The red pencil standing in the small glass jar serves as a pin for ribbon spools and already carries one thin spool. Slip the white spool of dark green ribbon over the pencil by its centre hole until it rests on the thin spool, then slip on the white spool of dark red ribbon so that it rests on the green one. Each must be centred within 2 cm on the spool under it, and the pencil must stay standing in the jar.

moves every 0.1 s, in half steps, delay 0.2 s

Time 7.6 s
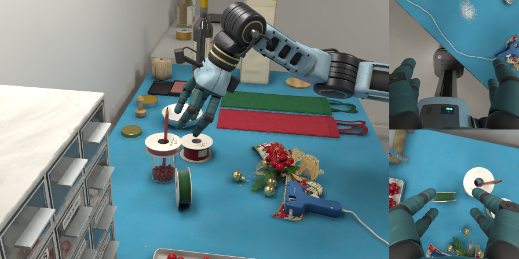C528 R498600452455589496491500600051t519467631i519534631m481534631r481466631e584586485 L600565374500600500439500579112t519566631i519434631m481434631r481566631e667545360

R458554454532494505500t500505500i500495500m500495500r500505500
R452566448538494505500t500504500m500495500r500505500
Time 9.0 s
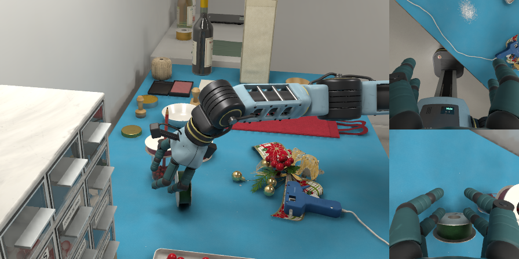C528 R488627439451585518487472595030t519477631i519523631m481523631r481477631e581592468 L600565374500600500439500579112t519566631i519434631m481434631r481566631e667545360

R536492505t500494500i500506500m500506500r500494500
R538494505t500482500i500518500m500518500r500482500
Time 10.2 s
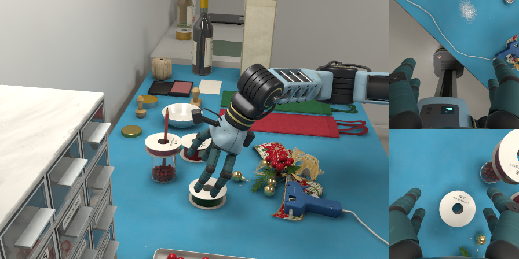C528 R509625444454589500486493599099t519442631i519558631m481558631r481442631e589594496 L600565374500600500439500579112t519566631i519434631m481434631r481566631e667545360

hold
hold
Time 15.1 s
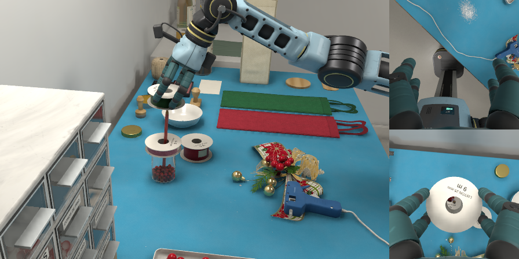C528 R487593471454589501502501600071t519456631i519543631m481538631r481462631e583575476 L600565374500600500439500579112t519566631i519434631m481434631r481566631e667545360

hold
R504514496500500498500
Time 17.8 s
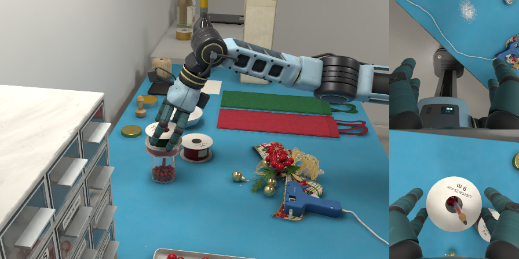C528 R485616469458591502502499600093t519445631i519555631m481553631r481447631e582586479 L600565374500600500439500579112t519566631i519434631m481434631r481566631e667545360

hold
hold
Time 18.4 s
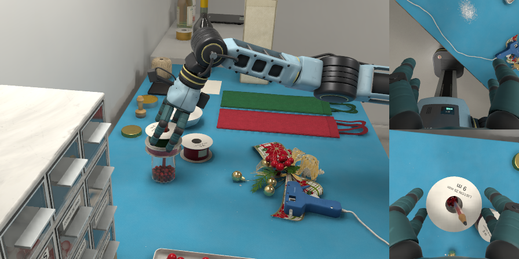C528 R485616469458591502502499600091t519446631i519554631m481554631r481447631e582586479 L600565374500600500439500579112t519566631i519434631m481434631r481566631e667545360

hold
hold
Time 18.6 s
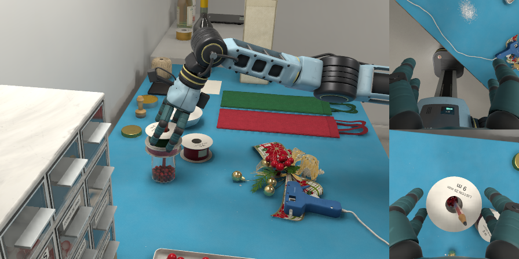C528 R485616469458591502502499600091t519446631i519554631m481554631r481447631e582586479 L600565374500600500439500579112t519566631i519434631m481434631r481566631e667545360

hold
R514484501t500498501i500502500m500502501r500497500
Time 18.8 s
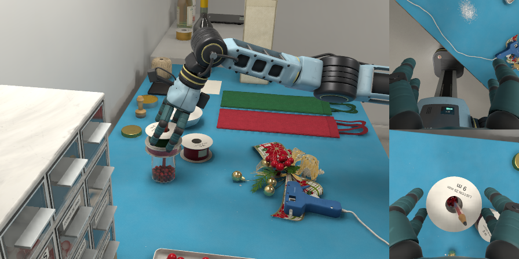C528 R485616469458591502502499600091t519446631i519554631m481554631r481447631e582586479 L600565374500600500439500579112t519566631i519434631m481434631r481566631e667545360

R526468504500500502500t500496501i500504500m500504501r500495500
R547450516500500504500t500496500i500504500m500504500
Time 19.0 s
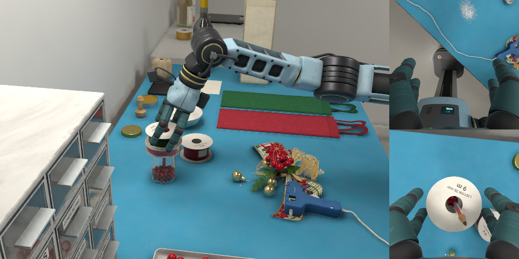C528 R486616469458591502502499600092t519446631i519554631m481554631r481447631e582586479 L600565374500600500439500579112t519566631i519434631m481434631r481566631e667545360

R566442531
R582456553500500504500
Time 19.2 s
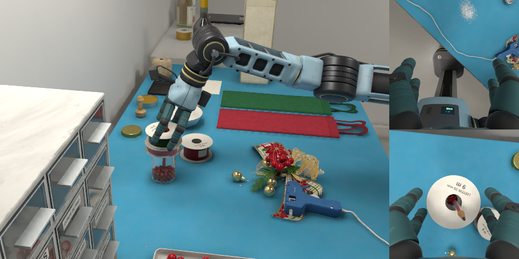C528 R487613469458591502502499600097t519443632i519556631m481556631r481444631e583586484 L600565374500600500439500579112t519566631i519434631m481434631r481566631e667545360

R591482572500502506500
R585520585500502506500
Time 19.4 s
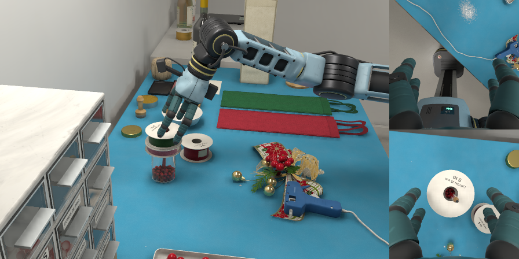C528 R492608472456590502503499600100t519442631i519557631m481558631r481442631e587587492 L600565374500600500439500579112t519566631i519434631m481434631r481566631e667545360

R573548590500500504500
R550574582498500502500
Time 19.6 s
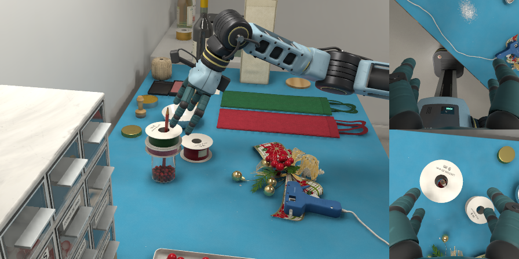C528 R499608478454589502503499600100t519441631i519558631m481558631r481442631e593588504 L600565374500600500439500579112t519566631i519434631m481434631r481566631e667545360

R529586569498500502500
R510578549498500502500
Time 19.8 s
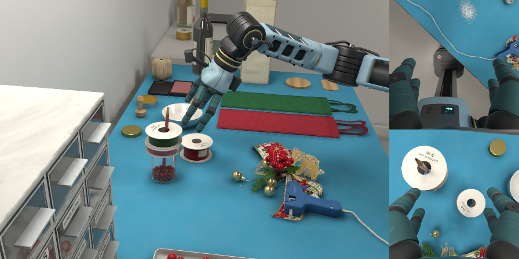C528 R505612486453588503504499600100t519441631i519558631m481558631r481442631e601585513 L600565374500600500439500579112t519566631i519434631m481434631r481566631e667545360

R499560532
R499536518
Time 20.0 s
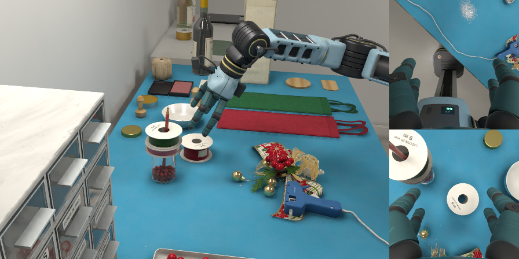C528 R506619491452588502504499600100t519441631i519558631m481558631r481442631e605583516 L600565374500600500439500579112t519566631i519434631m481434631r481566631e667545360

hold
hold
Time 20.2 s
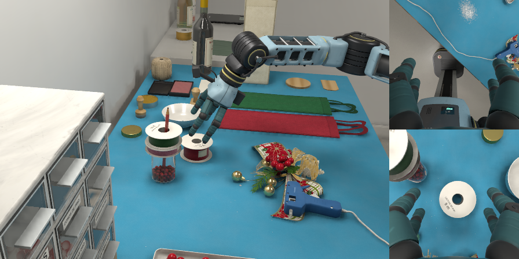C528 R506624493452588502504500600100t519441631i519558631m481558631r481442631e605583517 L600565374500600500439500579112t519566631i519434631m481434631r481566631e667545360

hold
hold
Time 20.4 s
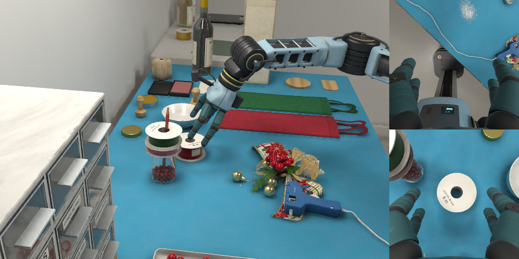C528 R506626494452588502504500600100t519441631i519558631m481558631r481442631e606582517 L600565374500600500439500579112t519566631i519434631m481434631r481566631e667545360

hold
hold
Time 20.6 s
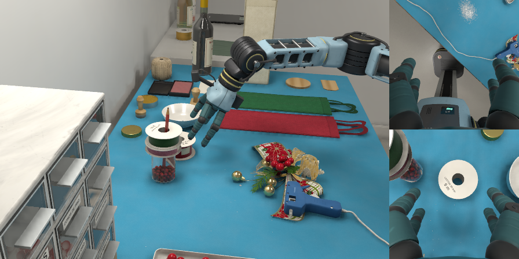C528 R506626494452588502504500600100t519441631i519558631m481558631r481442631e606582517 L600565374500600500439500579112t519566631i519434631m481434631r481566631e667545360

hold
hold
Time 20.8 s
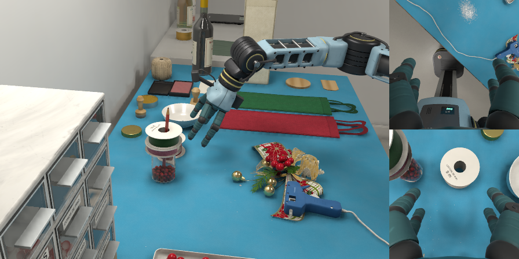C528 R506626494452588502504500600100t519441631i519558631m481558631r481442631e606582517 L600565374500600500439500579112t519566631i519434631m481434631r481566631e667545360

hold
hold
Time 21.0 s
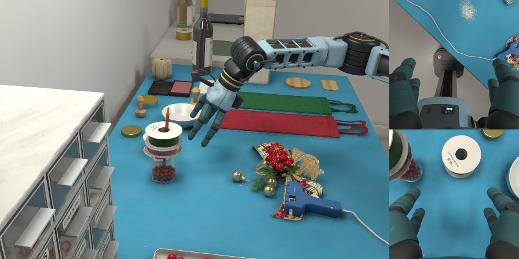C528 R506626494452588502504500600100t519441631i519558631m481558631r481442631e606582517 L600565374500600500439500579112t519566631i519434631m481434631r481566631e667545360

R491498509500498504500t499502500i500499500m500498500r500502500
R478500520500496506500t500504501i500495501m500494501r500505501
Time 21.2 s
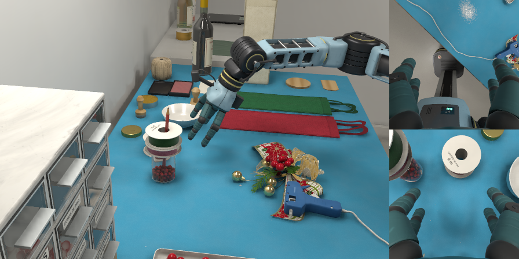C528 R506626494452588502504500600100t519441631i519558631m481558631r481442631e606582517 L600565374500600500439500579112t519566631i519434631m481434631r481566631e667545360

R464506527499492508500t500501500i500500499m500499500r500499500
R452512528501490512500i500500499r500500499
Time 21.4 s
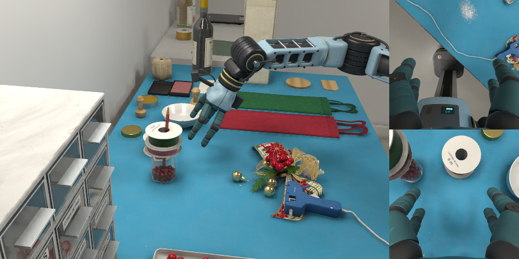C528 R505626495451587502503500600099t519442631i519557631m481557631r481442631e605583516 L600565374500600500439500579112t519566631i519434631m481434631r481566631e667545360

R444520524501488514500t500499500
R440526517501488514500m500501500
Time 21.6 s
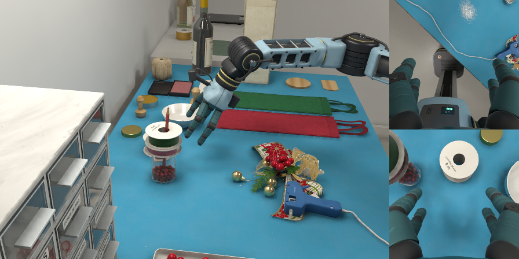C528 R502627497449586500501500600096t519444631i519556631m481555631r481444632e604584515 L600565374500600500439500579112t519566631i519434631m481434631r481566631e667545360

R441532509501490512500
R442534503
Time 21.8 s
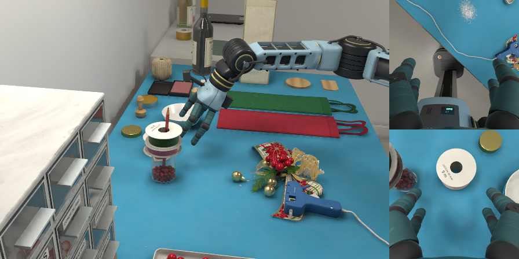C528 R497628499446584498497500600097t519443631i519557631m481556631r481443631e601586513 L600565374500600500439500579112t519566631i519434631m481434631r481566631e667545360

R444536499
R450536498t500503500i500497501m500497500r500503501
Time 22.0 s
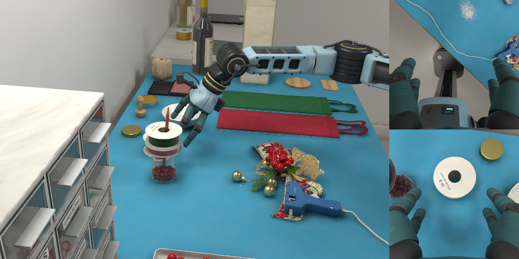C528 R491631500444583496494500600097t519443631i519557631m481557631r481443631e598589509 L600565374500600500439500579112t519566631i519434631m481434631r481566631e667545360

R460532497i500493501m500494501r500507501
R472524496i500498500m500498500r500502500
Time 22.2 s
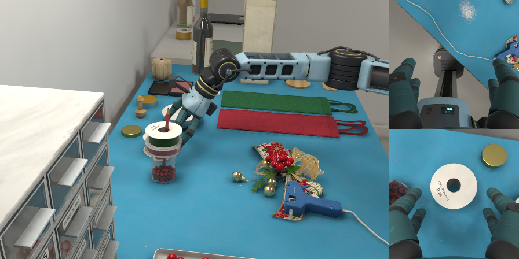C528 R486634500443582496493500600097t519443631i519557631m481557631r481443631e594592504 L600565374500600500439500579112t519566631i519434631m481434631r481566631e667545360

Rt500502500i500494501m500495501r500506501
Rt500500499i500501500m500501500r500499500
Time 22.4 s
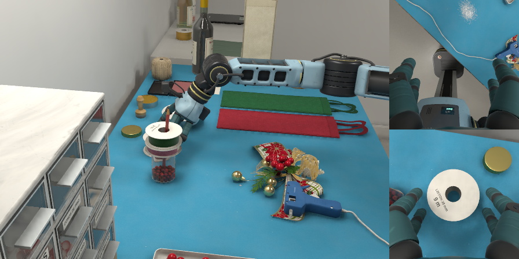C528 R483637500443582496493500600091t519446631i519553631m481554631r481447631e591594499 L600565374500600500439500579112t519566631i519434631m481434631r481566631e667545360

hold
Rt500505500i500495500m500496500r500505500
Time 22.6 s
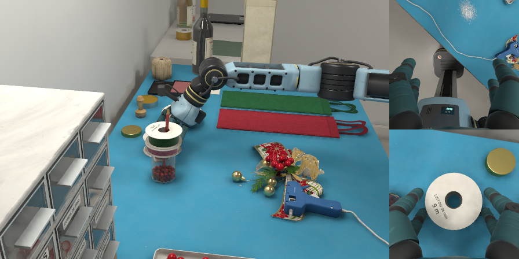C528 R482638500443582496494500600089t519446631i519552631m481552632r481448631e590594498 L600565374500600500439500579112t519566631i519434631m481434631r481566631e667545360

Rt500513500i500489499m500490499r500511499
Ri500489500r500511500
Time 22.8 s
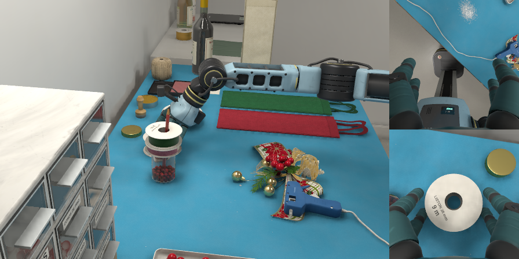C528 R481638500443582496494500600090t519446631i519553631m481553632r481447631e590594498 L600565374500600500439500579112t519566631i519434631m481434631r481566631e667545360

Rt500512500i500489500m500490500r500511500
Rt500501500i500499500r500501500
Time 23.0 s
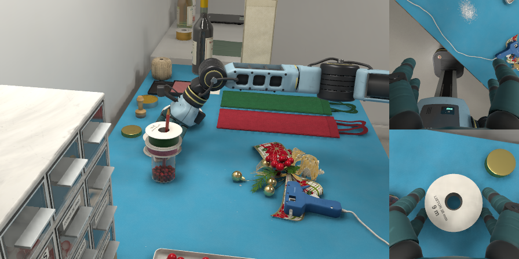C528 R481638499443582497494500600077t519454631i519547631m481548631r481454631e590594498 L600565374500600500439500579112t519566631i519434631m481434631r481566631e667545360

Rt500503500i500493500r500504500
Rt500507500i500487500m500493500r500508500
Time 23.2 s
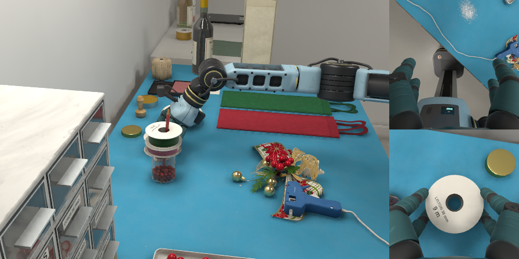C528 R481639499443582497494500600074t519456631i519546631m481543631r481459631e590594498 L600565374500600500439500579112t519566631i519434631m481434631r481566631e667545360

Rt500510500i500483500m500490499r500512499
hold
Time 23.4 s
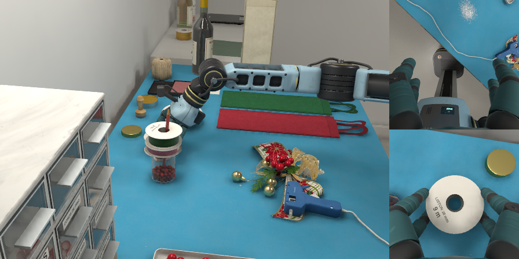C528 R481639499443582497494500600074t519455631i519546631m481540632r481460631e590594498 L600565374500600500439500579112t519566631i519434631m481434631r481566631e667545360

Rt500513500i500482499m500490499r500510499
Ri500482499m500491499r500509499
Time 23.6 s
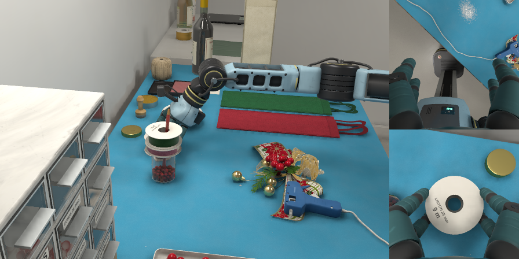C528 R481639499443582497494500600072t519456631i519545631m481537631r481464631e590594498 L600565374500600500439500579112t519566631i519434631m481434631r481566631e667545360

Rt500512499
hold
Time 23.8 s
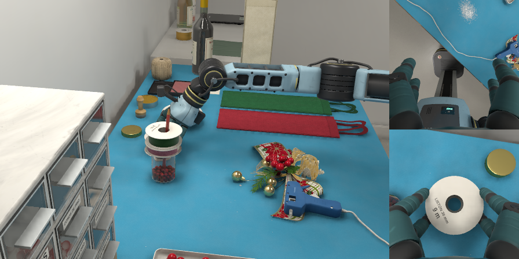C528 R481639499443582497494500600071t519457631i519545631m481537631r481465631e590594498 L600565374500600500439500579112t519566631i519434631m481434631r481566631e667545360

hold
hold
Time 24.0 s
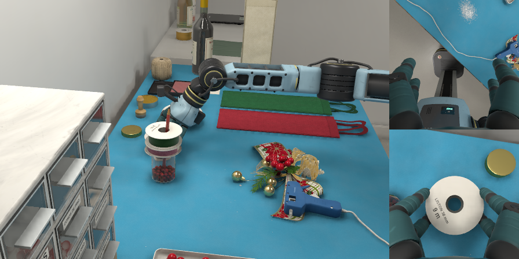C528 R481638499443582497494500600071t519457631i519545631m481537631r481465631e590594498 L600565374500600500439500579112t519566631i519434631m481434631r481566631e667545360

hold
hold
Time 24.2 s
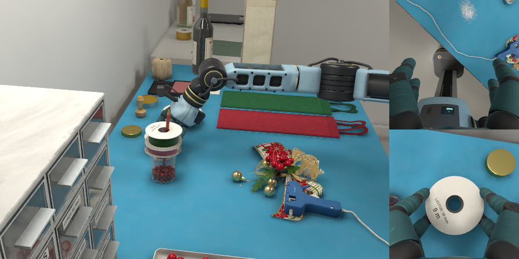C528 R481638499443582497494500600071t519457631i519545631m481537631r481465631e590594498 L600565374500600500439500579112t519566631i519434631m481434631r481566631e667545360

hold
hold
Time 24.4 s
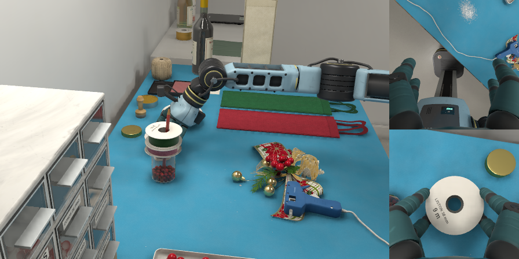C528 R481638499443582497494500600071t519457631i519545631m481537631r481465631e590594498 L600565374500600500439500579112t519566631i519434631m481434631r481566631e667545360

hold
hold
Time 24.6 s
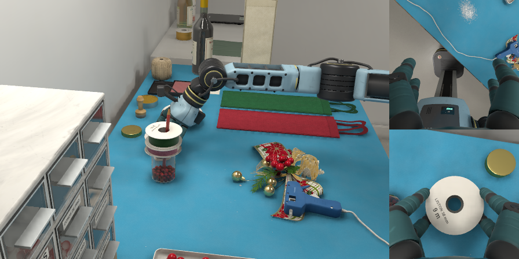C528 R481638499443582497494500600071t519457631i519545631m481537631r481465631e590594498 L600565374500600500439500579112t519566631i519434631m481434631r481566631e667545360

hold
hold
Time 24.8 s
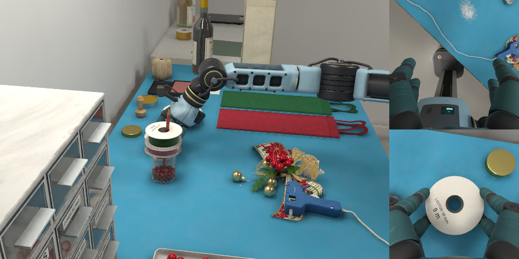C528 R481638499443582497494500600071t519457631i519545631m481537631r481465631e590594498 L600565374500600500439500579112t519566631i519434631m481434631r481566631e667545360

hold
hold
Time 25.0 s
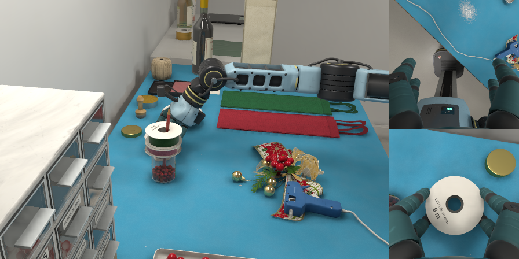C528 R481638499443582497494500600071t519457631i519545631m481537631r481465631e590594498 L600565374500600500439500579112t519566631i519434631m481434631r481566631e667545360

hold
R504482502
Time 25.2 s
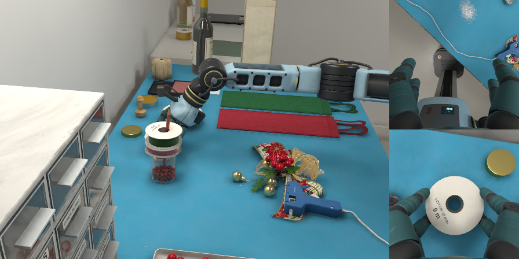C528 R481638499443582497494500600071t519457631i519545631m481537631r481465631e590594498 L600565374500600500439500579112t519566631i519434631m481434631r481566631e667545360

R502464504
R502436506
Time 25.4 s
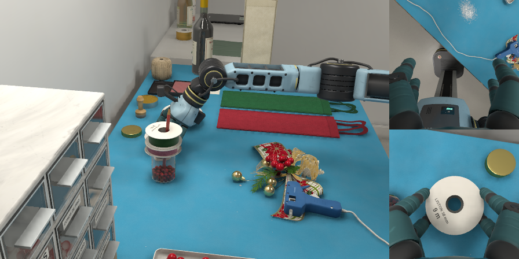C528 R481638499443582497494500600071t519457631i519545631m481537631r481465631e590594498 L600565374500600500439500579112t519566631i519434631m481434631r481566631e667545360

R504412506
R504390502
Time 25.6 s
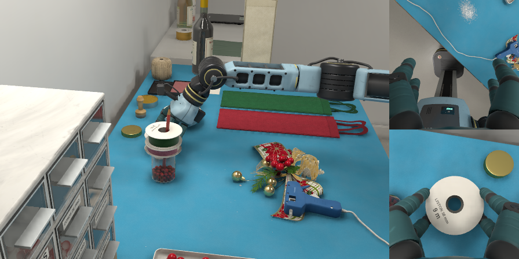C528 R481635500443582496494500600071t519457631i519545631m481537631r481465631e589593497 L600565374500600500439500579112t519566631i519434631m481434631r481566631e667545360

R506376496
R507370485
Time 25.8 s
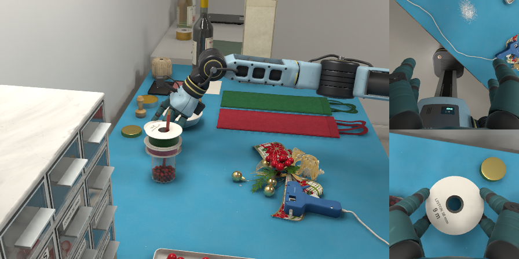C528 R481628501443582496494500600071t519457631i519545631m481537631r481465631e589590497 L600565374500600500439500579112t519566631i519434631m481434631r481566631e667545360

R510370473
R514376453500500498500
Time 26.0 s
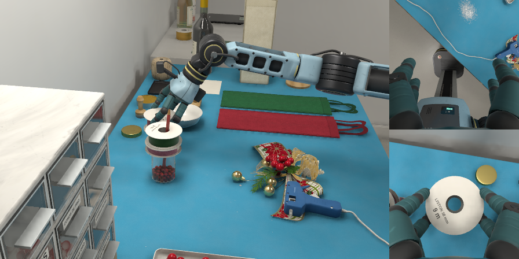C528 R481618500443582496494500600071t519457631i519545631m481537631r481465631e588586495 L600565374500600500439500579112t519566631i519434631m481434631r481566631e667545360

R517384437
R521398417
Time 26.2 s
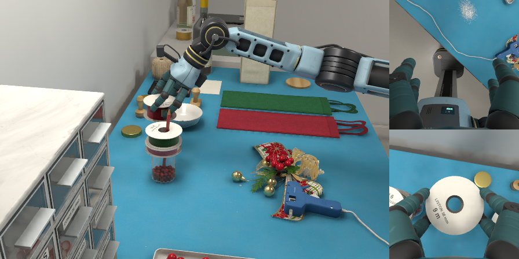C528 R482608498443582496493500600071t519457631i519545631m481537631r481465631e587582492 L600565374500600500439500579112t519566631i519434631m481434631r481566631e667545360

R524416404
R524446398
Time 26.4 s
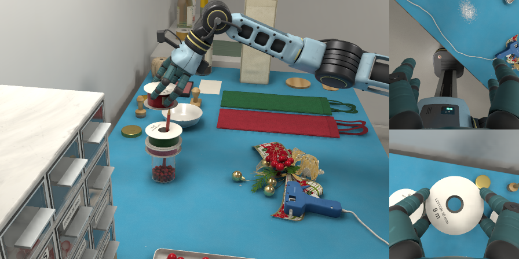C528 R483598493444583496493500600071t519457631i519545631m481537631r481465631e586579489 L600565374500600500439500579112t519566631i519434631m481434631r481566631e667545360

R524472400
R521494417
